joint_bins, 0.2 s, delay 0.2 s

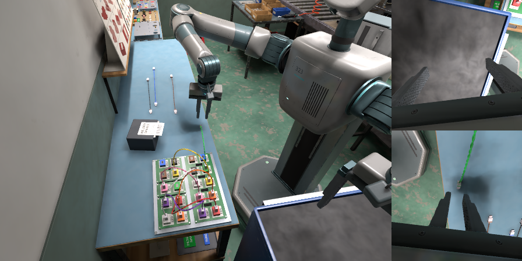R joints 109 48 -107 136 -84 88 27, 427 -247 872, 0 -16 -99, 86 -50 8, 27. L joints 129 68 -100 116 -66 106 -130, 453 399 1063, 0 0 -100, 0 -100 0, 128. Torso joints 586. Base. Camera 805 403 1509, -33 -63 -70, -88 47 -1

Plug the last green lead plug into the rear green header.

126 129 128 126 127 126 124 54 128 128 128 128 128 128 128 255 128 128 128 128
